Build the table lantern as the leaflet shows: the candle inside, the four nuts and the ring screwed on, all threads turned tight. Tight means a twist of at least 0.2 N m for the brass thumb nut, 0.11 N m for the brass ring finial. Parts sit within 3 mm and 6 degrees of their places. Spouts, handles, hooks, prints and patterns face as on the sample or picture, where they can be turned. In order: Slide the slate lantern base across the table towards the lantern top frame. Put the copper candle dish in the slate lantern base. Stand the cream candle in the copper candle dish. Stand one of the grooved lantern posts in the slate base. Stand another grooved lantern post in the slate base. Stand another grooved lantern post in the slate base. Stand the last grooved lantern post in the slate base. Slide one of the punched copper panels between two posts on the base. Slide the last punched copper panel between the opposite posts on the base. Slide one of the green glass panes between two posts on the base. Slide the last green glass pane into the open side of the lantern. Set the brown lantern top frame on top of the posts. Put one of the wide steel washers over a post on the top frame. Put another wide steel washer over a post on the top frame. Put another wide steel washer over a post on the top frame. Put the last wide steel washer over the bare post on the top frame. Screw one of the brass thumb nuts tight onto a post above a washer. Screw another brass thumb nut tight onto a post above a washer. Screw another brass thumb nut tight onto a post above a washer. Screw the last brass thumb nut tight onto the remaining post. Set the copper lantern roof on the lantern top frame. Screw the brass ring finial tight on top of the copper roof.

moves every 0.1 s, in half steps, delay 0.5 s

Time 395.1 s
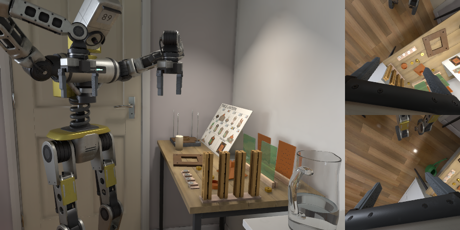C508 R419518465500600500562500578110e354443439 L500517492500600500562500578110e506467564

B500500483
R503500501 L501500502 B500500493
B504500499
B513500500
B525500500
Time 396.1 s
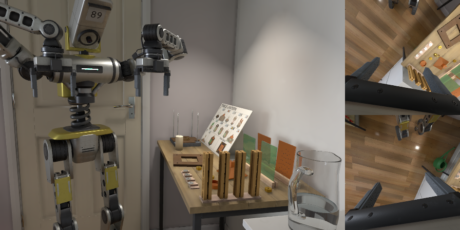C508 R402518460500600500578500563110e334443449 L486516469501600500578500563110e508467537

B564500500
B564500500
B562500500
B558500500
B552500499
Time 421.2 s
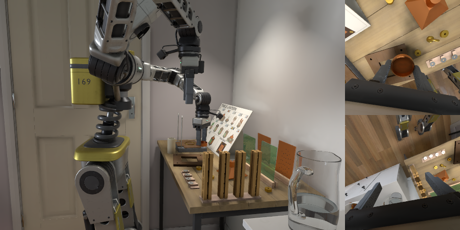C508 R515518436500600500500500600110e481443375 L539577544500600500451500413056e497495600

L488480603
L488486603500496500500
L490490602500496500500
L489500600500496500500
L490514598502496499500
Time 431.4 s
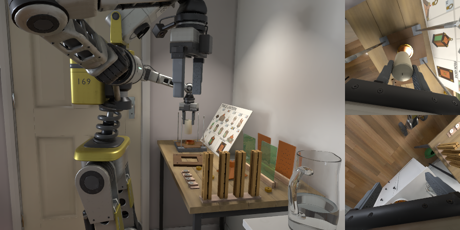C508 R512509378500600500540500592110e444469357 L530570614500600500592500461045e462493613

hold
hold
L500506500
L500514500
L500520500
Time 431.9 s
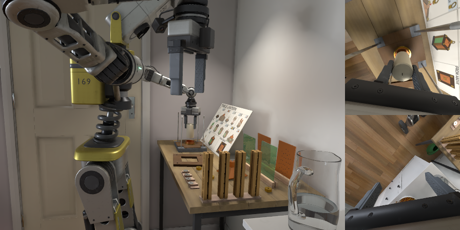C508 R512508373500600500544500590110e442468358 L532575615501600501593500462045e464493612

L500520500
L500518500
L500516500
L498518501
L500518500
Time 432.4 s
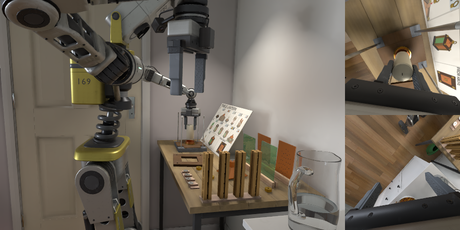C508 R512508372500600500544500590110e442468358 L532577615501600501593499462045e465494612

L500512500
hold
L499500498
hold
L500500500500500500512
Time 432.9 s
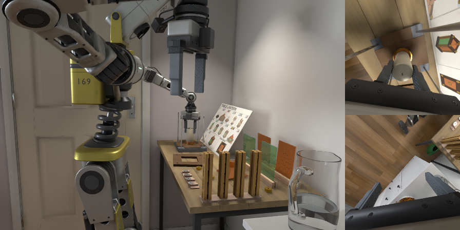C508 R512508372500600500544500590110e442468358 L532583615501600501592500462045e467495612

hold
hold
hold
hold
hold
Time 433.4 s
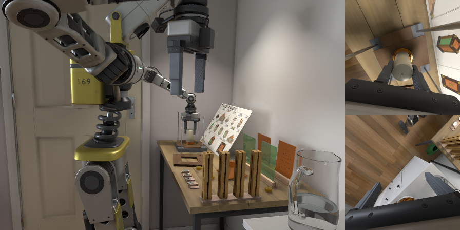C508 R512508372500600500544500590110e442468358 L532583614501600501593499462045e467495612

L500488500
L502472499
L501446494
L500426488500502500500
L500416467500508500500
L500414445498514501500
L501416435499518503500
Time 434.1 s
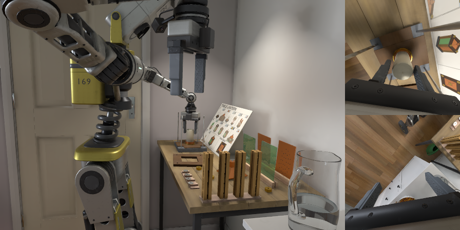C508 R512508372500600500544500590110e442468358 L532580614501600501592499462057e466494612

L501422435501518502500
L502438444500514500500
L502456451498510501497
L502478444498512501500
L502496430500512500500
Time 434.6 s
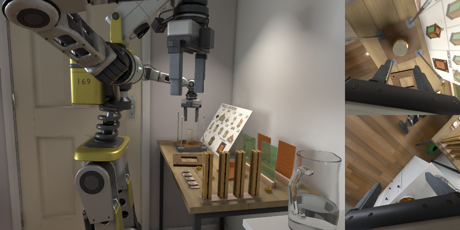C508 R512508372500600500544500590110e442468358 L532560605501600500589499455057e461492613

L501506411500514500500
Re500500500 L501508399498516501500e549492492
L502508394498518501500e561488487
L503508391500518500497
L500508390500518500500
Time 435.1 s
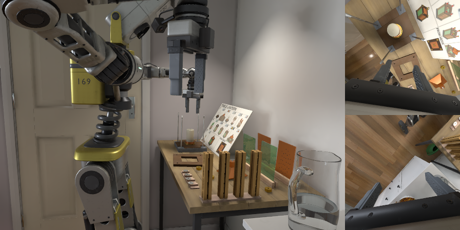C508 R512508372500600500544500590110e442468358 L532547587501600501582500443054e465491612

L501506392498518501500
L501508392498518501500
L503508391500518500500e586492453
L503508391499518498500e588494440
L501508392498518501500e583496434
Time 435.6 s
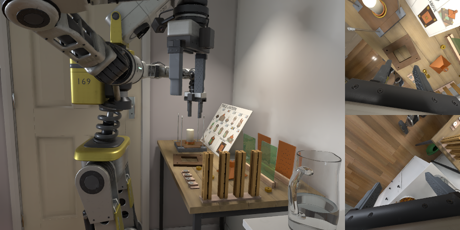C508 R512508372500600500544500590110e442468358 L533550557500600501571500430051e482489608

L501508392498518501500
L503506391500518500497
R500500500 L503506391499518498500
L501508392497518499500
L501508392498518501500e549502403
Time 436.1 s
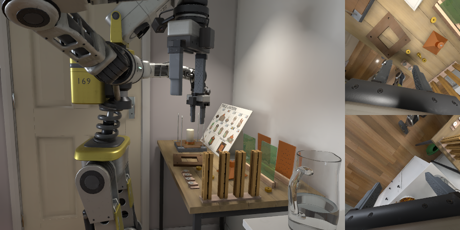C508 R512508372500600500544500590110e442467358 L534552527500600501558500418051e507488593

L503506391500518500500
L503506391499518498500
L501508392499518498500
L502508394500518500500
L502506394498518501497
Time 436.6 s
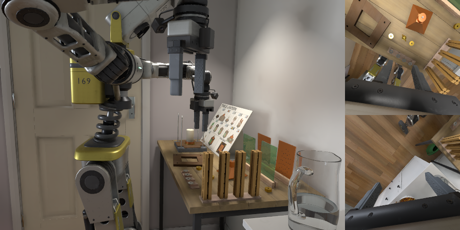C508 R512508373500600500544500590110e442468358 L534554499500600500544500410048e522490573

L502506401497516499497
L502506415499514498500
L501504440499510498500
L502502463500506500500
L502502484
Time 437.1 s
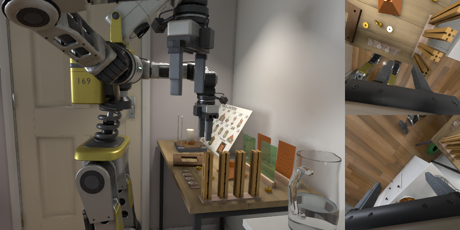C508 R512508373500600500544500590110e442468358 L535556469500600501528501404048e531491543

hold
hold
hold
hold
hold
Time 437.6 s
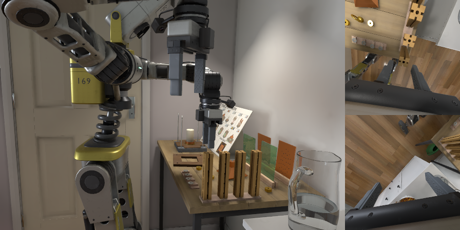C508 R512508372500600500544500590110e442468358 L535557451500600501519501402045e529493523

L502508499
L502520499
L499536498
L499548498499502498500
L499550498
L500548500
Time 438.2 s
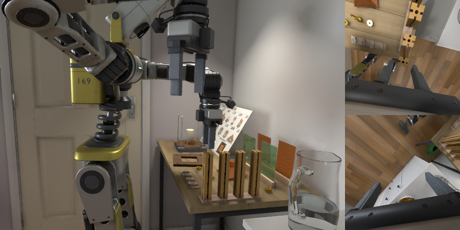C508 R512508372500600500544500590110e442468358 L535557451500600501519501402045e529494522

L500538500
L501524502
L500512500
hold
hold
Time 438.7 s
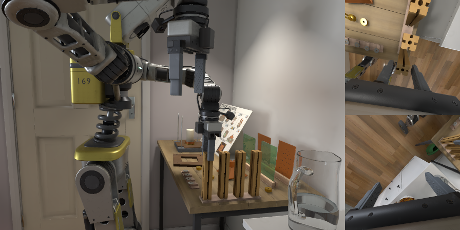C508 R512508372500600500544500590110e442468358 L535568451500600500518500402045e528499521

L500498500500500500470
hold
hold
hold
hold
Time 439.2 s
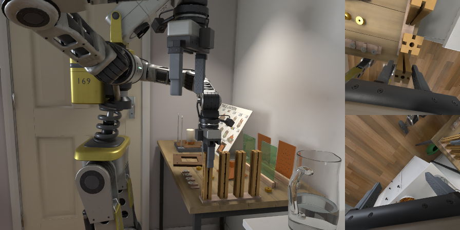C508 R512508372500600500544500590110e442468358 L535573451500600500518500402045e528502521

hold
L500488500
L501474502
L501452504
L500438512
L502444537
L503456560
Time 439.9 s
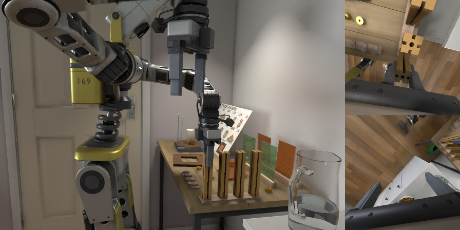C508 R512508372500600500544500590110e442468358 L535573451500600500518500402028e528502521

L506464582
L506468597
L506470601
L507468603501502502500
L507468603
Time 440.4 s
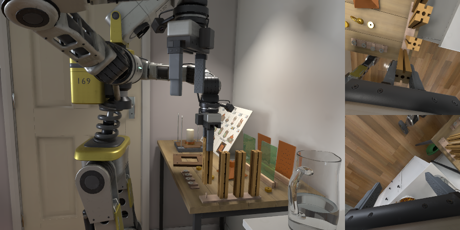C508 R512508372500600500544500590110e442468358 L536559458501600500518500402028e530494530

L506468601
L506470601
L506468601
L506468601e449480590
L507468603502502499500
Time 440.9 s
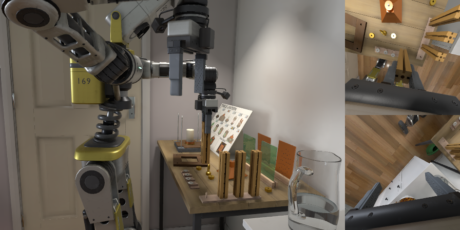C508 R512508372500600500544500590110e442468358 L537549486500600499517499401028e528488558

L506468601
L506468601
L506470601
L506470601
L506468601
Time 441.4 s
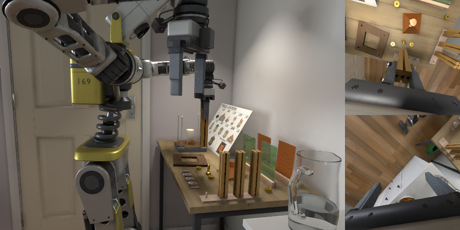C508 R512508373500600500544500590110e442468358 L539542512500600500517500401028e519484579

L508468600500502500500
L508468600
L506468601
L507468603e452498522
L507468603e454494518
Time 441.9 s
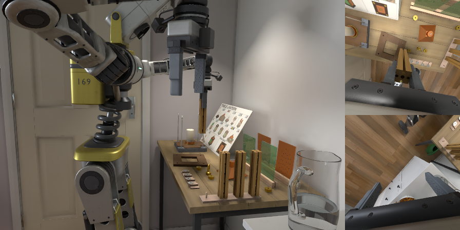C508 R512508372500600500544500590110e442468358 L540533540501600500516500401028e500483598

L506470601
L508470600
L507472603502502499500
L507478603
L506486604
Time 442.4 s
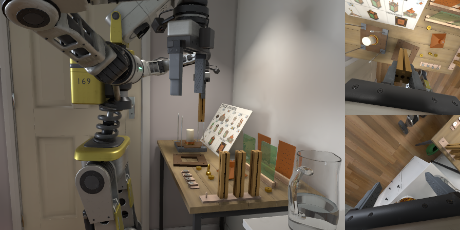C508 R512508373500600500544500590110e442468358 L542523572500600500515499401028e481484608

L507494605
L509498606
L508498604
L507498595502502499500
L506498582
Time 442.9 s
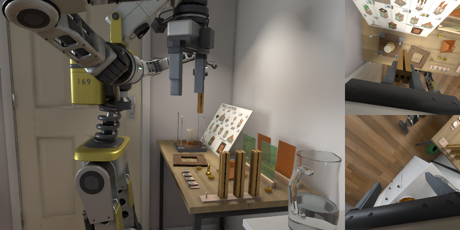C508 R512508372500600500544500590110e442468358 L544516598501600500515499401028e476485610

L507498558
L507498533
L505498516
hold
hold
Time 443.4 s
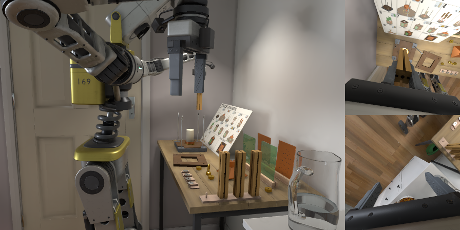C508 R512508373500600500544500590110e442468358 L545516628501600499514499401028e479484609

hold
L500512500
L497524499
L496526501
L497522499
L500518500
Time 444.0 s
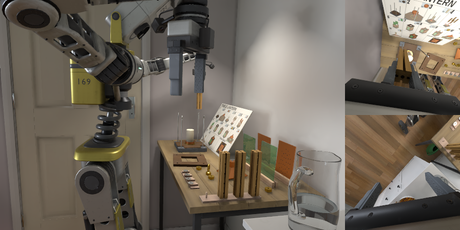C508 R512508373500600500544500590110e442468358 L546515633501600500514500401028e481483608

L500514500
L500508500
hold
hold
L500508500
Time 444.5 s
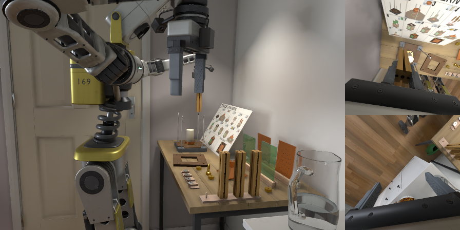C508 R512508373500600500544500590110e442468358 L545521633501600500514500401028e479485609

L500522500
L500542500
L500556500
L500580500
L501598502
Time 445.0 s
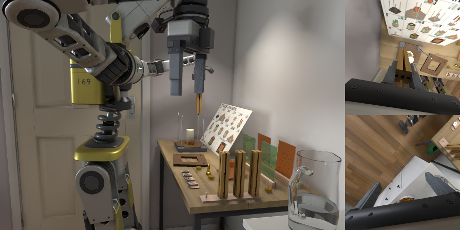C508 R512508372500600500544500590110e442468358 L545523633501600500514500401028e479486609

L499588503e494510499
L499566498
L499562498
L500568500
L498568501
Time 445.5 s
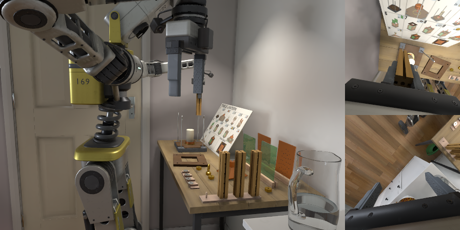C508 R511509372500600500544500590110e442468358 L545532632502600501514501401028e477488610

L500564500
L500554500
L500542500
L500528500
L500518500
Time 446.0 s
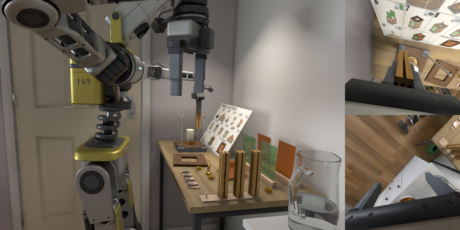C508 R512508373500600500544500590110e442468358 L545556633501600500514500401028e477493610

L500508500
hold
hold
L500500500500500500511
hold
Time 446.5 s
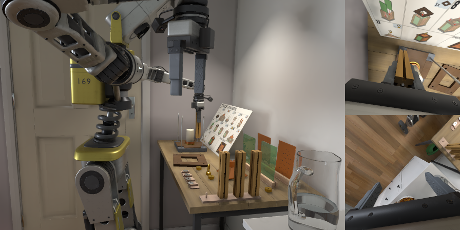C508 R512508373500600500544500590110e442468358 L545568632501600500514500401028e479495609

hold
hold
hold
hold
hold
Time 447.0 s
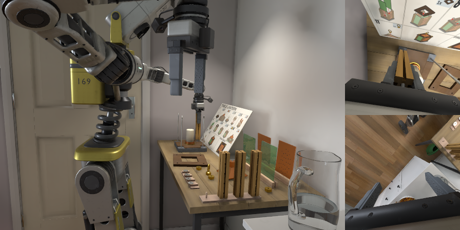C508 R512508372500600500544500590110e442468358 L545569633501600500514500401039e479495609

hold
L500488500
L500472500
L500446500
L499426498
L498422494
L500432486
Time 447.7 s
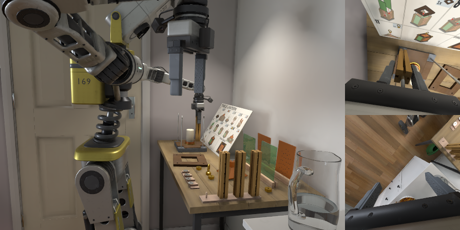C508 R512508372500600500544500590110e442468358 L545569632501600500514500401039e479495609

L501456461
L501480435
L503492412
L503498398
L501502392499498503500
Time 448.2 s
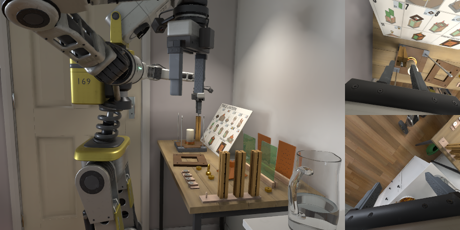C508 R512508372500600500544500590110e442468358 L545550631501600500514500401039e476491610

Re500502500 L501502392e512494497
L503502391e518492495
L503500391497500499503
L501504392498498501500
L502506394
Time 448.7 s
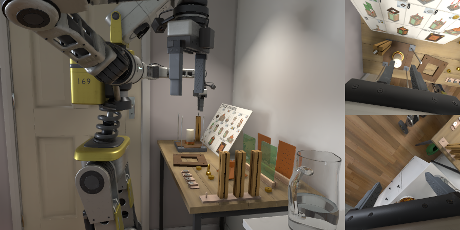C508 R512508372500600500544500590110e442468358 L546547610501600501514500401039e473491611

L502508394
L502508394
L504508392e558496472
L504508392500498500500e562494467
L501508392e565498460
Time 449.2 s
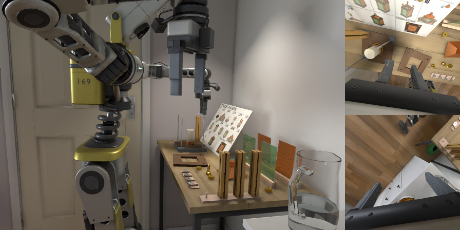C508 R512508373500600500544500590110e442468358 L547548579500600500515500401042e479490609

L501508392e568502451
L502508394e568502444
L502508394499498498503e565502439
L504508392e564500430
L502508394498500501500
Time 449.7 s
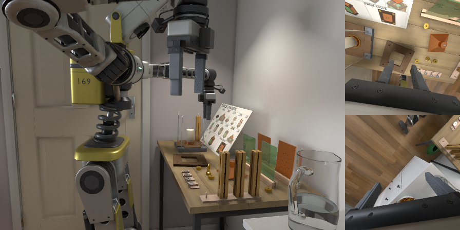C508 R512508372500600500544500590110e442468358 L547550546500600501516501401042e499490599

L502506394
L502506394
L502506394500498500500
L502508394
L502508394
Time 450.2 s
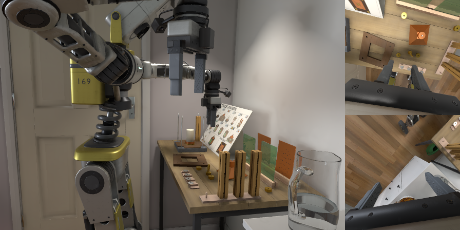C508 R512508372500600500544500590110e442468358 L548552516500600500517500401045e517490581

L504508392
L504508392
L502508394499498498500
L502506403
L501506418
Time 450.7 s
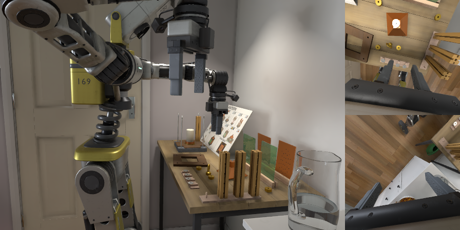C508 R512508372500600500544500590110e442468358 L549555486499600501518501402045e529492555

L502504441
L502502463
L502502484
L501500497
hold
